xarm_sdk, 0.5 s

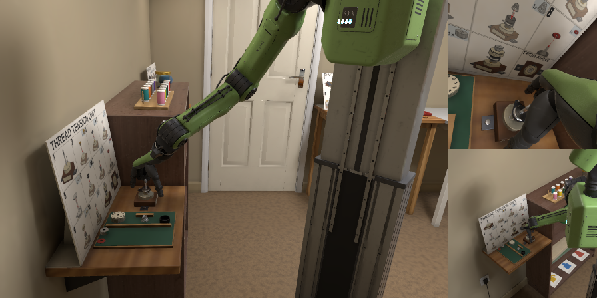R 309 -507 46, -1 2 -100, 21 -98 -2, 71, tips 15 -11 123, 15 105 124, 7 44 74, -10 40 66. Base. Camera 848 272 516, -71 -61 -34, -66 75 4
arm.set_servo_cartesian([309.1, -506.6, 45.5, -179.0, 0.1, 12.1])
arm.set_gripper_position(626)
arm.move_thumb(15.1, -11.4, 123.1)
arm.move_index(15.3, 104.9, 124.0)
arm.move_middle(6.5, 43.8, 74.0)
arm.move_ring(-9.8, 40.3, 66.1)
base.move(0.0, 0.0, 0.0)

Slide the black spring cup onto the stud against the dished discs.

arm.set_servo_cartesian([310.5, -501.5, 108.2, -183.3, 1.0, 13.6])
arm.set_gripper_position(263)
arm.move_thumb(15.3, 18.8, 124.3)
arm.move_index(15.3, 79.2, 125.3)
arm.move_middle(6.5, 43.8, 73.4)
arm.move_ring(-9.8, 40.6, 66.1)
